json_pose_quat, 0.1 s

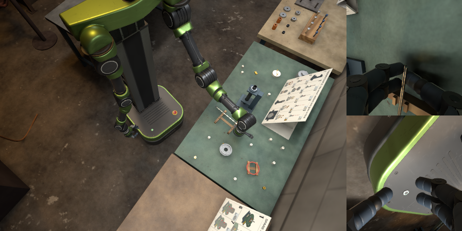R 102 -256 346, -4 54 -84, -72 57 40, 30, tips 0 -24 145, 12 23 146, -12 23 146. L 698 258 763, -7 54 -84, 11 -83 -55, 0, tips 0 7 144, 12 -8 146, -12 -9 146. Base. Camera 786 -366 2042, -32 24 -92, 64 77 -2
{"right": {"position": [0.102, -0.256, 0.346], "rotation": [0.091, -0.383, 0.880, 0.266], "gripper": 0.030, "thumb": [0.000, -0.024, 0.145], "index": [0.012, 0.023, 0.146], "middle": [-0.012, 0.023, 0.146]}, "left": {"position": [0.698, 0.258, 0.763], "rotation": [0.284, -0.957, -0.061, 0.018], "gripper": 0.000, "thumb": [0.000, 0.007, 0.144], "index": [0.012, -0.008, 0.146], "middle": [-0.012, -0.009, 0.146]}, "base": [0.000, 0.000, 0.000]}

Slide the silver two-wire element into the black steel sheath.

{"left": {"thumb": [0.000, 0.001, 0.141], "index": [0.012, -0.002, 0.144], "middle": [-0.012, -0.002, 0.144]}}
